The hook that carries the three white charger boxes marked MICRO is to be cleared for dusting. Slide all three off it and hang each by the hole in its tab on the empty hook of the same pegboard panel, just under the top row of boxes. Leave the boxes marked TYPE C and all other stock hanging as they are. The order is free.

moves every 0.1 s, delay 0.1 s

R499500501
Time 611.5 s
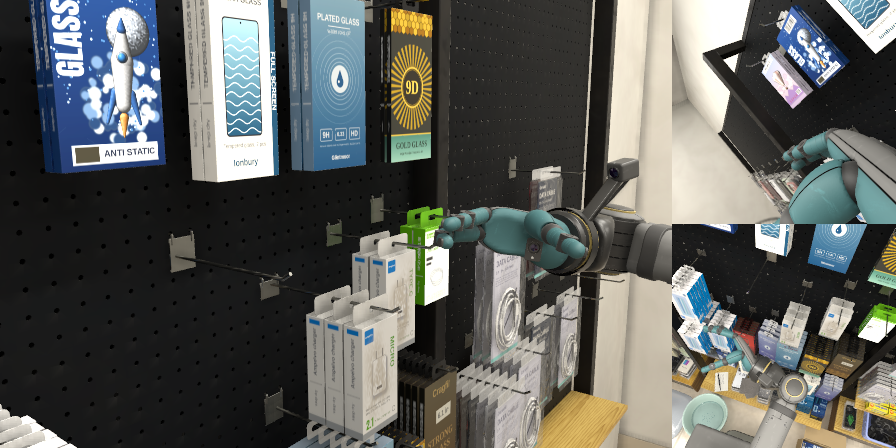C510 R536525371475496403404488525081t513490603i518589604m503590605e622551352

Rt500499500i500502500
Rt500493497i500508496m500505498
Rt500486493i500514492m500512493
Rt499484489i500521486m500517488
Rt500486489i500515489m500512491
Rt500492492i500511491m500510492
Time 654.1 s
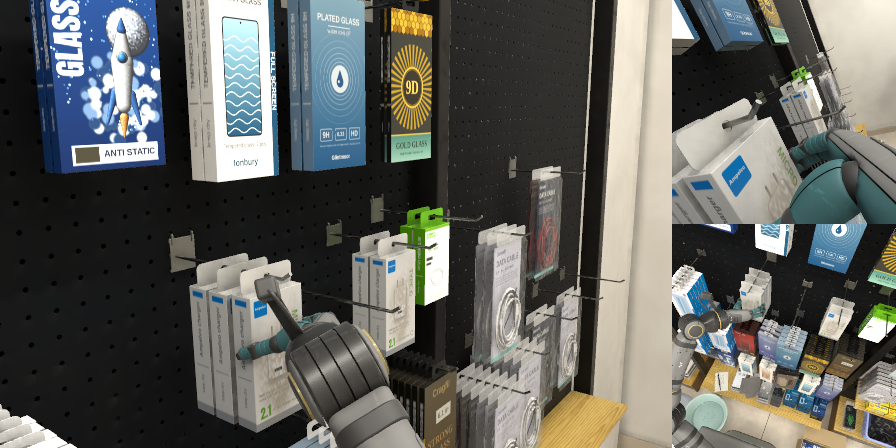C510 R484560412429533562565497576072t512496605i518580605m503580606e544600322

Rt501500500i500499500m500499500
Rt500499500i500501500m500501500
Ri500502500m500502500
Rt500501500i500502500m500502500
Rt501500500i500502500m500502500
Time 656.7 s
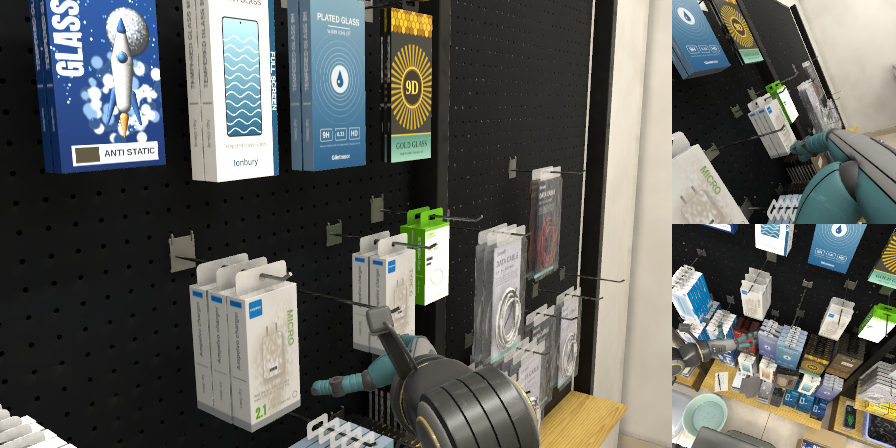C510 R506560394428530562564496576081t513478597i517600599m503601599e558605301

hold
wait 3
R499500502
hold
Ri500502498
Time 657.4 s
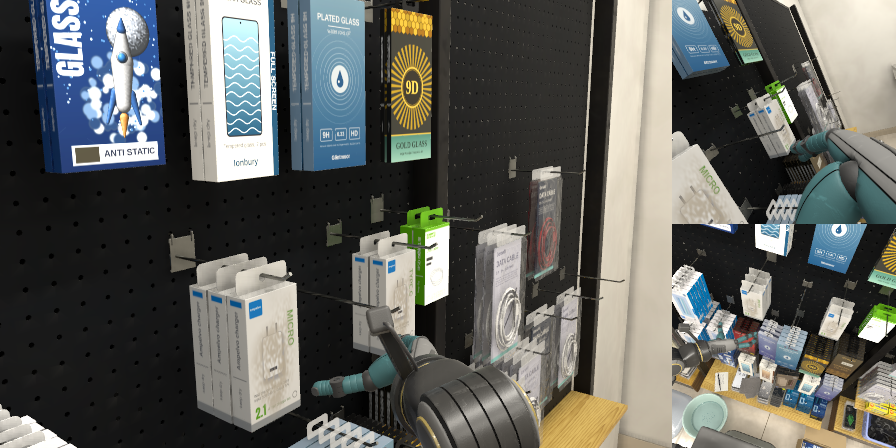C510 R506560394428531562564496576081t513478597i517600599m503601599e558605301

Ri500502498
Ri500502498
Ri501503497
hold
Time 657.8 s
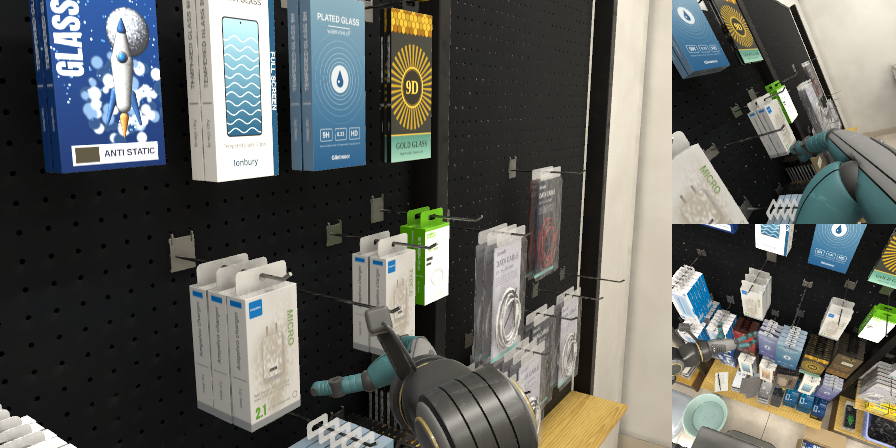C510 R506560394428531562564496576081t513478597i517599599m503601599e558605301

hold
Ri500503497
Ri500503497
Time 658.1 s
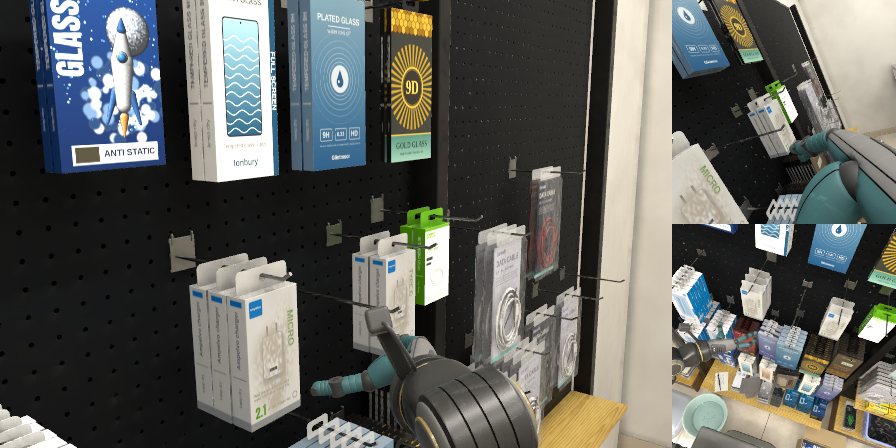C510 R506560394428531562564496576081t513478597i518600599m503601599e558605301

Ri500503497
Ri500503497
Ri500503497
Ri500503497
Ri500503497
Ri500503497
Ri500503497
Ri500503497
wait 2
Ri501503497
Ri501503497
Ri500503497
Ri500503497
Ri500503497
Ri500503497
Ri500503497
Ri500503497
Ri500503497
Ri501503497
Ri501503497
Ri500503497
Ri500503497
Ri500503497
Ri500503497
Ri500503497
done
